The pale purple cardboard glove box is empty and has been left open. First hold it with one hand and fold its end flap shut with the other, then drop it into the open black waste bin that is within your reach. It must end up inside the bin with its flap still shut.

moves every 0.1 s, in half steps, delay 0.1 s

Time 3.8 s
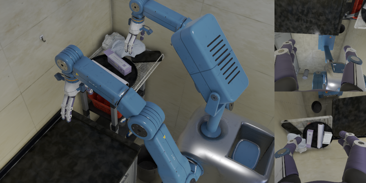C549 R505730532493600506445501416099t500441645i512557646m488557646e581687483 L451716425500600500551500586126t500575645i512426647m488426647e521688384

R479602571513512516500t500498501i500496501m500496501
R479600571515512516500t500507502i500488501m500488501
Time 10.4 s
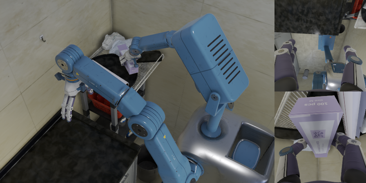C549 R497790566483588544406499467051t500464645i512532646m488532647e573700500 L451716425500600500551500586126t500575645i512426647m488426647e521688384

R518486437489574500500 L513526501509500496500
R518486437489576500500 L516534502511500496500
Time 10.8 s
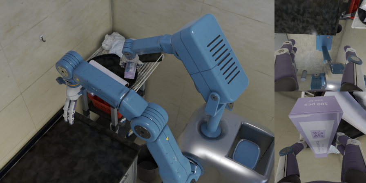C549 R501787551509591539403498526051t500464645i512532646m488532647e565699488 L453723426504600507551492586126t500575645i512426647m488426647e524686380

R521488438490576502500 L519552510518500491500
R520488441493576503500 L519552510518502491500
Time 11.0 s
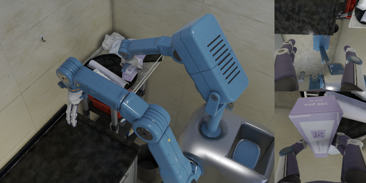C549 R503786547516592535411499545051t500464645i512532646m488532647e564699487 L454728428507599512550486585126t500575645i512426647m488426647e524685379

R520490441493578505500 L519554510518502491500
R520490443496574506500 L519552510516500492500
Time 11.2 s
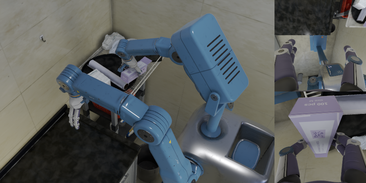C549 R505785540524593527427499568051t500464645i512532646m488532647e562700485 L456733429511598518551479584126t500575645i512426647m488426647e525684377

R523492444496576506500 L519552510517500489500
R523490444498574505500 L519550510517500489500
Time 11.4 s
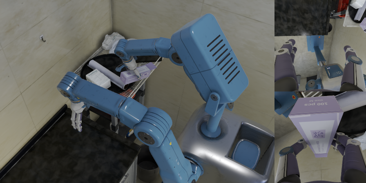C549 R506785534528594519448498585051t500464645i512532646m488532647e561700484 L458739431514596523550473582126t500575645i512426647m488426647e526684375

R523492444498576505500 L518552508518500491500
R520490443498576507500 L518554508516500492500
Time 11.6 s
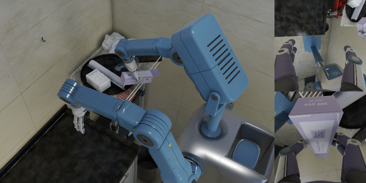C549 R508784528530595510473498596051t500464645i512532646m488532647e562699483 L459745432518594529549466580126t500575645i512426647m488426647e525684373

R519494445496576506500 L519552510516500492500
R518496448495576504500 L519552510518500491500
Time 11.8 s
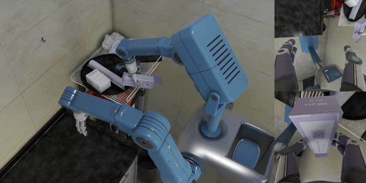C549 R510783522529596502500498600051t500464645i512532646m488532647e564697482 L461751433521591534547459578126t500575645i512426647m488426647e524684371

R513504452494576500500 L519552510518500491500
R505510453491574499500 L519554510515500490500
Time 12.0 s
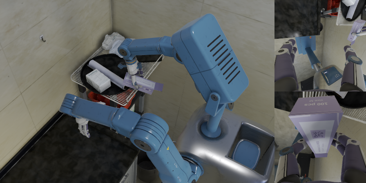C549 R511783517527596492527500596051t500464645i512532646m488532647e565696482 L463756435524588540546453575126t500575645i512426647m488426647e522685369

R496518457488574498500 L517554510515500490500
R491524461486574497500 L517554510518502491500
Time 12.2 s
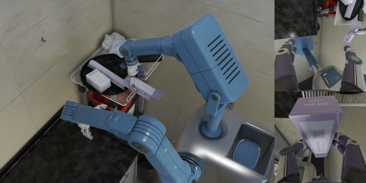C549 R511785512524595482551503586051t500464645i512532646m488532647e566695482 L464762436528585545544447573126t500575645i512426647m488426647e520686368

R490530463483576496500 L517554510518500491500
R490530463483574494500 L516554509516500492500
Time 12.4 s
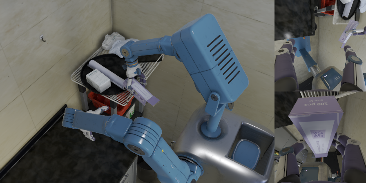C549 R509788508519594471572506569051t500464645i512532646m488532647e566696484 L466768438531581550543441568126t500575645i512426647m488426647e517687367

R490530463483574494500 L518552508516500492500
R489530461483576496500 L519554510517500489500
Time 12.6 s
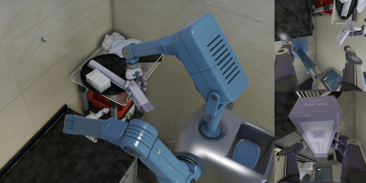C549 R508791504512591461588508547051t500464645i512532646m488532647e567697487 L467773439534577554541436565126t500575645i512426647m488426647e514689367

R491530461483574496500 L519552510515500490500
R491530461483574496500 L518554512516500492500
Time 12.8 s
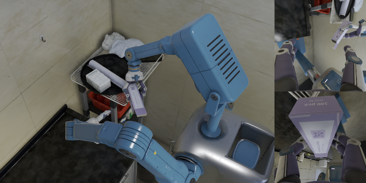C549 R506795500502589454597508521051t500464645i512532646m488532647e568697489 L469779441537572559538430561126t500575645i512426647m488426647e511691366

R489528461483574496500 L519552516513500495500
R490526463483570496500 L521550522509500496500
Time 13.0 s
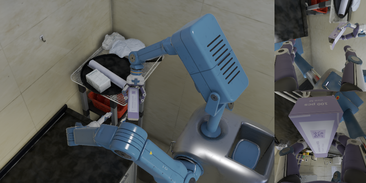C549 R504798496491586450600507494051t500464645i512532646m488532647e569697491 L471785443539567563536426557126t500575645i512426647m488426647e507694367

R493524466485562495500 L526550528505500496500
R495520472488552496500 L528546532
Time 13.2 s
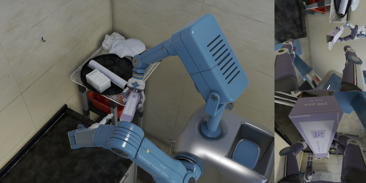C549 R503801492479583448595504469051t500464645i512532646m488532647e571696491 L473790445540565564535424555126t500575645i512426647m488426647e504696370

R496514480493538498500 L525540531
R499508486496524500500 L522534528
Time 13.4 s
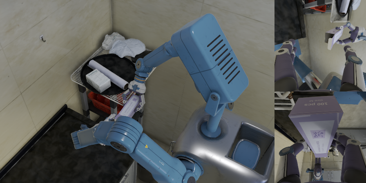C549 R502803490472581449588501452051t500464645i512532646m488532647e571695490 L475795449541565564535424555126t500575645i512426647m488426647e503697376

L516524519
R502498495498504501500 L513514510
